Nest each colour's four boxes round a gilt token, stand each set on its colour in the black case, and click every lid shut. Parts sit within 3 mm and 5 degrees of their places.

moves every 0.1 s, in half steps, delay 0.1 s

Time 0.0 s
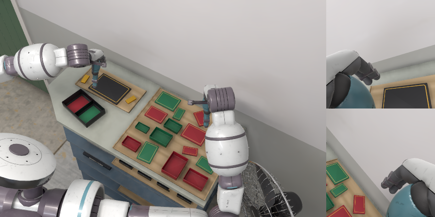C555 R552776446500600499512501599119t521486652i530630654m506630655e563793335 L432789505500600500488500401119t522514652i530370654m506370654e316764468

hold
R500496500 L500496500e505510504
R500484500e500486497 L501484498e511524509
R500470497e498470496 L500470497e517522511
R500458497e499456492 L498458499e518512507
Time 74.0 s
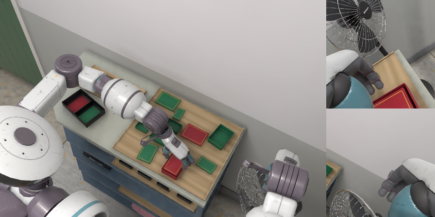C555 R592740357500600500560500580076t522510653i530607655m506606655e541746247 L524832416502600503410500543074t521489653i530395655m506395655e404769489

L523500538500464500500
L523502535501464498500
L523502535501464498500e508496497
L523502535501464498500
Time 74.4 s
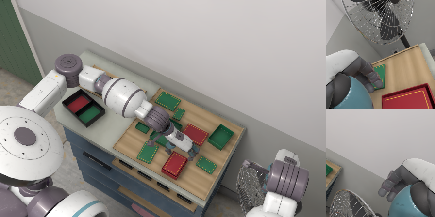C555 R592740357500600499560500580076t522510653i530607655m506606655e541746247 L529832424501600503402501517077t521491653i530394655m506393655e405770489

L521502537503464500500
L521504537503464500500
L521502537501464498500
L523502535501464498500e521500491
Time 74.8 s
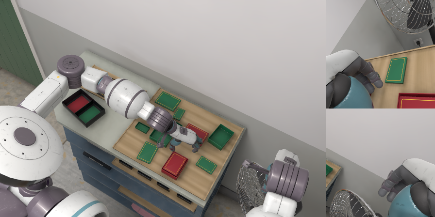C555 R592740357500600500560500580076t522510653i530607655m506606655e541746247 L534832432500600503401500490077t521491653i530394655m506393655e408771487

L523502535503464500500
L523502535503466500500
L523502535503466500500
L523502535502464501500
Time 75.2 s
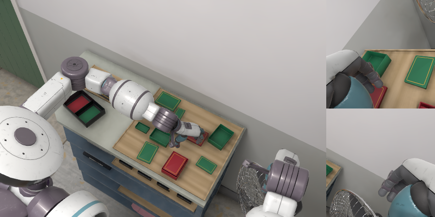C555 R592740357500600499560500580076t522510653i530607655m506606655e541746247 L539833440499600504407501463077t521491653i530394655m506393655e413771485

L521502537500464500500e530498483
L521502537501464498500e530494483
L521502537503464500500
L521504534503464500500
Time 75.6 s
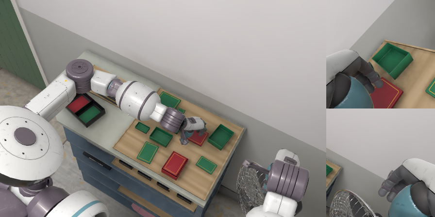C555 R592740357500600499560500580076t522510653i530607655m506606655e541746247 L544833449498600503421500439077t521491653i530394655m506393655e420771481

L521502534503466500500
L521502534503466500500
L521502531502468501500
L516502524502476501500e526496482
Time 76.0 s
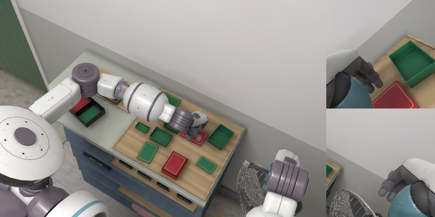C555 R592740357500600499560500580076t522510653i530607655m506606655e541746247 L548834456497600503440501420077t521491653i530394655m506393655e427772476

L510500516503484500500
L505500507501492498500
L502500501
hold
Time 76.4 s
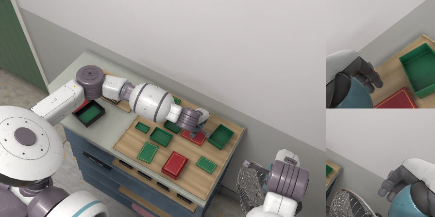C555 R593740357500600500560500580076t522510653i530607655m506606655e541746247 L550834459497600503448501414077t521491653i530394655m506393655e429772475

hold
L500518500
L502536501
L502546501500498500500
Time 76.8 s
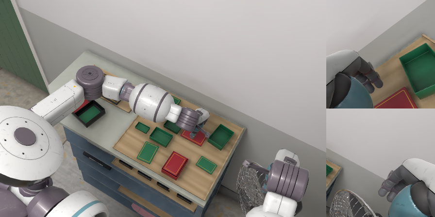C555 R592740357500600500560500580076t522510653i530607655m506606655e541746247 L550837459497600503448501415077t521491653i530394655m506393655e429774475

L502540501e505516494
L500530500
L500520500
L498512499
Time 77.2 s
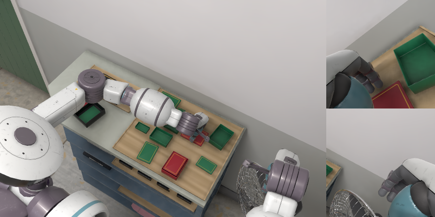C555 R593740357500600500560500580076t522510653i530607655m506606655e541746247 L550844459497600503449501414077t521491653i530394655m506393655e429777474

hold
hold
hold
Lt501497500i500501500m500502500
L500502500t500494500i500504500m500505500
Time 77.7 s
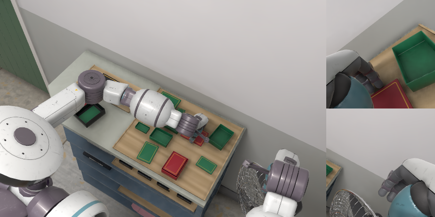C555 R592740357500600500560500580076t522510653i530607655m506606655e541746247 L550845459497600503449501414076t521491653i530394655m506394655e429778474

Lt500491500i500507500m500509500
Lt500488500i500499499m500510499
Lt500488500m500511499
Lt501495500i500496500m500500499
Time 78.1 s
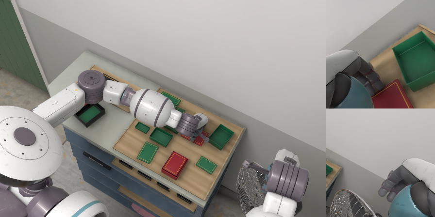C555 R592740357500600500560500580076t522510653i530607655m506606655e541746247 L550845459497600503449501414066t521484653i530395654m506400655e429778474

Lt501494500i500507500m500503499
Lt501487499i500513500m500506499
Lt502480497i500515499m500509498
hold
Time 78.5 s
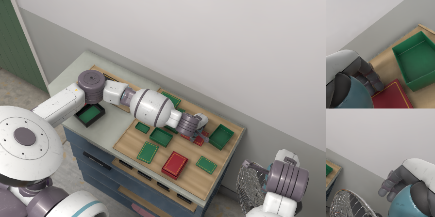C555 R592740357500600500560500580076t522510653i530607655m506606655e541746247 L550845459497600503449501414062t521483653i530402654m506399655e429778474

Lm500509498
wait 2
L502502501
L502498501
L500486500
L500470500
L498446496500504500500
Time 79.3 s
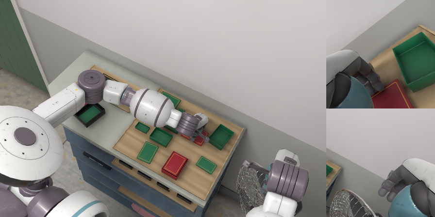C555 R593740357500600500560500580076t522510653i530607655m506606655e541746247 L550843459497600503449501414062t521483653i530402654m506399655e429776474

L495430493500508500500e494458510
L489440482502518501500
L481464470500530503500
L479486466499536502500
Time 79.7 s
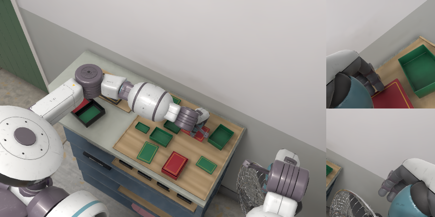C555 R592740357500600500560500580076t522510653i530607655m506606655e541747247 L549831456497600504440501420062t521483653i530402654m506399655e426769477

L480494468498536499500
L479500466497536500500e466496521
L479498466499536502500
L479498466499536502500
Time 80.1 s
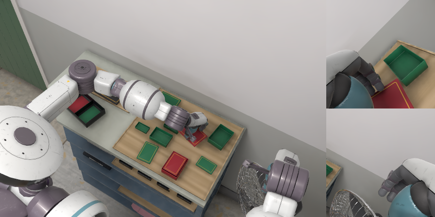C555 R592740357500600500560500580076t522510653i530607655m506606655e541747247 L543829448498600505418501442062t521483653i530402654m506399655e419768482

L479500466497536500500
L479498466497536500500
L479498466497536500500e476498513
L479498466500536500500e476494513
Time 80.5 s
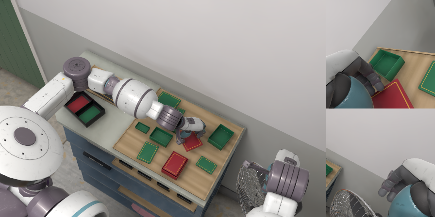C555 R592740357500600500560500580076t522510653i530607655m506606655e541747247 L539828441499600505407501463062t521483653i530402654m506399655e412769485

L479498466500536500500e477496512
L479498466497536500500e478498510
L479498469497536500500e478498510
L479500469499536502500e482498509
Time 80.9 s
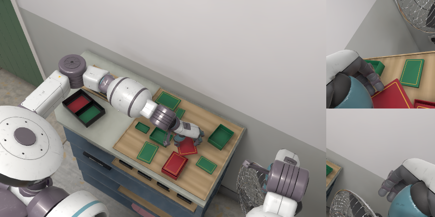C555 R592740357500600500560500580076t522510653i530607655m506606655e541747247 L535828434501600505400501490062t521483653i530402654m506399655e408768488

L479500466499536502500e486498507
L479498466497534500500e488498505
L480496468497536500500
L480496468499536502500
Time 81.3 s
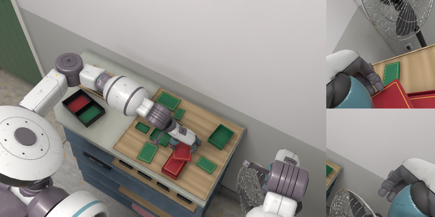C555 R593740357500600500560500580076t522510653i530607655m506606655e541746247 L530828426502600505402501518062t521483653i530402654m506399655e405768489

L479500466499536502500
L480500468499534502500
L482500472499530502500
L487498478499524502500e500498500
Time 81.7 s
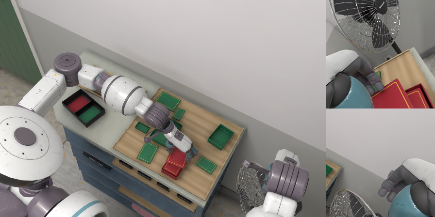C555 R592740357500600500560500580076t522510653i530607655m506606655e541746247 L525827419503600504410500543062t521483653i530402654m506399655e404768489

L490498484499516502500
L497498492499508502500
hold
hold
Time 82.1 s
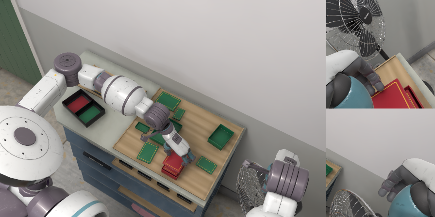C555 R592740357500600500560500580076t522510653i530607655m506606655e541746247 L524827416502600504415500552062t521483653i530402654m506399655e404768489

hold
L494518492
L489536485
L490540487
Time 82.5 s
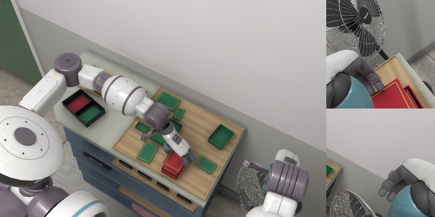C555 R592740357500600500560500580076t522510653i530607655m506606655e541746247 L523830415502600503415500552062t521483653i530402654m506399655e404771489

L495534493
L497530497
L498526499e497510500
L500524500e497508500
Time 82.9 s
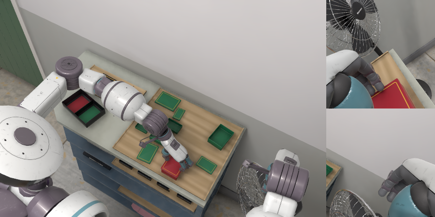C555 R592740357500600500560500580076t522510653i530607655m506606655e541746247 L522837414502600503415500552062t521483653i530402654m506399655e404774489

L499528502e497512500
L499536502500500500500e498518499
L499544502
L500544503
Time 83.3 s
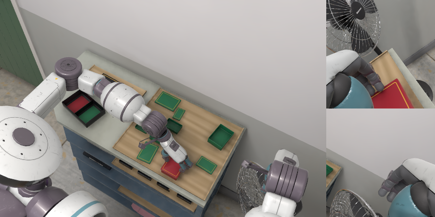C555 R592739356500600500560500580076t522510653i530607655m506606655e541747247 L522838413504600503415502552062t520484653i529403654m506399655e403775489

hold
L500534503
L500522503
L500514503
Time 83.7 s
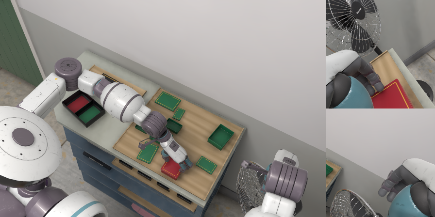C555 R592740356500600500560500580076t522510653i530607655m506606655e541747247 L522838413504600503415502552062t520484653i529403654m506399654e404775489

L499506502
L499504502
L499502502
L499496502
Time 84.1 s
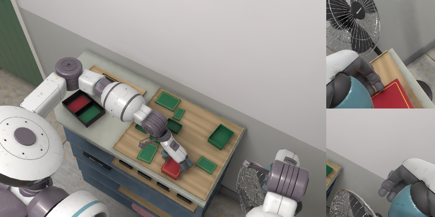C555 R592740357500600500560500580076t522510653i530607655m506606655e541746247 L522838414503600503415501552062t521483653i530402654m506399655e403775489

L500488500
L502468501
L500452500e504468501
L500450500e504464501
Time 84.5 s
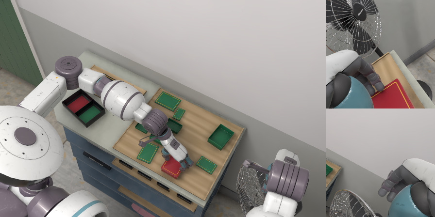C555 R593740357500600500560500580076t522510653i530607655m506606655e541746247 L522832414503600503415501552062t521483653i530402654m506399655e404771489

L500458500
L500476500
hold
hold
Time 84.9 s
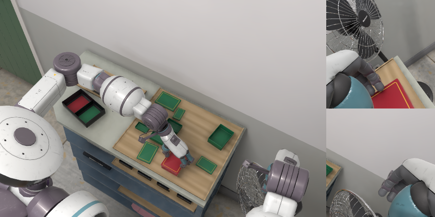C555 R592740357500600500560500580076t522510653i530607655m506606655e541746247 L522826414503600503415501552062t521483653i530402654m506399655e404768489

hold
hold
L481498513500502500500
L461498527
L438498545500502500500
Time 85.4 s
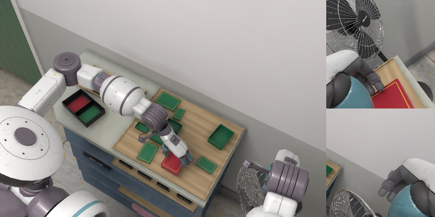C555 R593740356500600500560500580076t522510653i530607655m506606655e541747247 L520826416503600503415501553062t521483653i530402654m506399655e399768491

L424500556500504500500e411498527
L416500562500504500500e399496527
L411498564499504502500e394498523
L410498562499504502500e391500517
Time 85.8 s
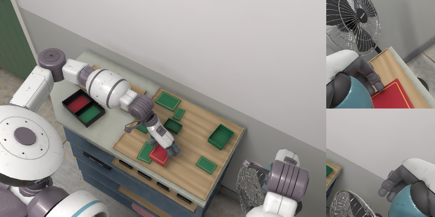C555 R592740357500600500560500580076t522510653i530607655m506606655e541747247 L503826428504600503416501555062t521483653i530402654m506399655e377768497

L411498564500504503500e393498511
L410500565500504503500e390500506
L410500565500504503500e392502500
L410500565499504502500e395500494
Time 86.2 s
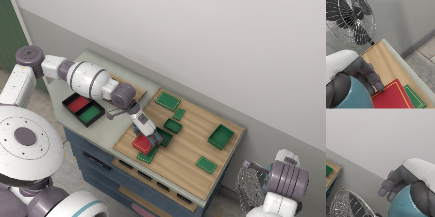C555 R593740357500600500560500580076t522510653i530607655m506606655e541747247 L483826442504600503418501557062t521483653i530402654m506399655e353768498

L411500564499506502500e396498490
L411498564e398502484
L413496565502504501500e403496481
L410500565500504503500e404496476
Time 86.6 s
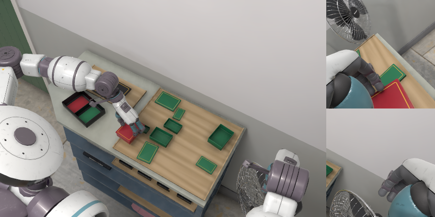C555 R592740357500600500560500580076t522510653i530607655m506606655e541747247 L464826456504600503420501560062t521483653i530402654m506399655e330768495

L410500565499504502500e408498472
L410500565499504502500e411498469
L411500564500504503500e417496468
L413498565500504503500e425494468
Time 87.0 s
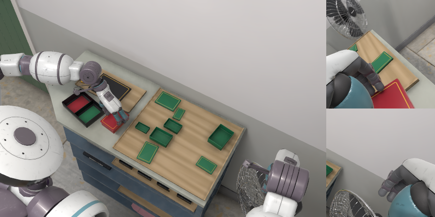C555 R592740357500600500560500580076t522510653i530607655m506606655e541747247 L444826470504600503422502563062t521483653i530402654m506399655e310768488

L412498567500504503500e429494466
L410500565502504501500e433492464
L410500565500504500500e439492464
L412498567499504502500e445490466
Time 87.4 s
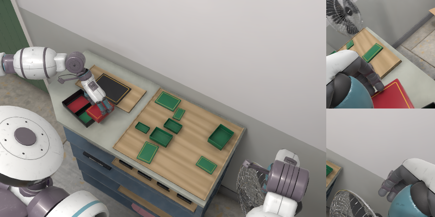C555 R593740357500600500560500580076t522510653i530607655m506606655e541747247 L425826485504600503424501565062t521483653i530402654m506399655e294767480

L413498565500504503500
L416500562500504503500
L422498557500504503500
L440498546502504501500
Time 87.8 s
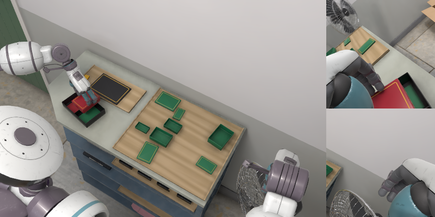C555 R592740357500600500560500580076t522510653i530607655m506606655e541747247 L406826498504600502426501567062t521483653i530402654m506399655e285765473

L459500533
L480500517
hold
L500498500
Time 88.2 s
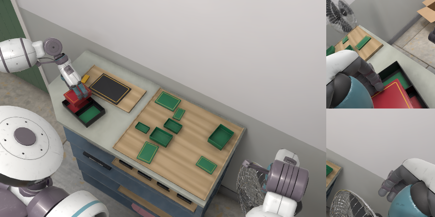C555 R592740357500600500560500580076t522510653i530607655m506606655e541746247 L398826504504600503427501568062t521483653i530402654m506399655e283765471

hold
L498500499
L491506489499502502500
L483512483
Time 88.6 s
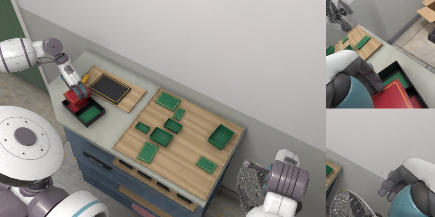C555 R592740357500600500560500580076t522510653i530607655m506606655e541746247 L398826504503600503427500568062t521483653i530402654m506399655e282765471

L486524486
L494536492
L498538499
L502532501
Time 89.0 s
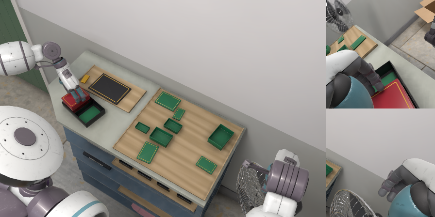C555 R592740357500600500560500580076t522510653i530607655m506606655e541746247 L396832501503600502428500569062t521483653i530402654m506399655e281766470

L502524501
L500516500
L498506499
hold
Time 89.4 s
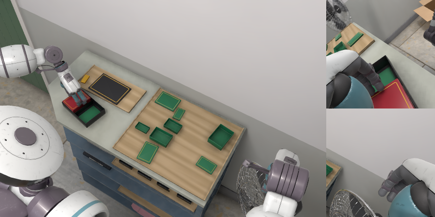C555 R592740357500600500560500580076t522510653i530607655m506606655e541746247 L396837502503600502428501569062t521483653i530402654m506399655e281767470

hold
hold
Lt498512499i500489500m500501500
Lt498513499m500501500
Lt498514499i500489500m500499500
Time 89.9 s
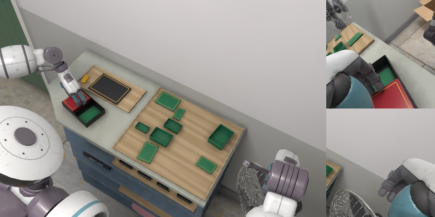C555 R592740357500600500560500580076t522510653i530607655m506606655e541746247 L396837502503600502428500569067t521486653i530398655m506400655e281767470

L500502500t499504500i500497500m500499500
Lt500496501i500502500
Lt501493501i500503500
hold
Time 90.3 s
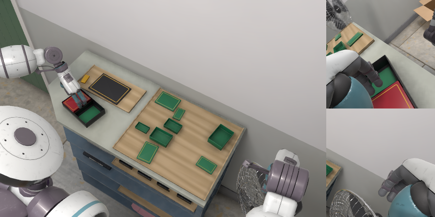C555 R592740357500600500560500580076t522510653i530607655m506606655e541746247 L396837502503600502428500569077t519493653i530393654m506399655e281767470

Lt501496500
hold
Lt500499500
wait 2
L500482503
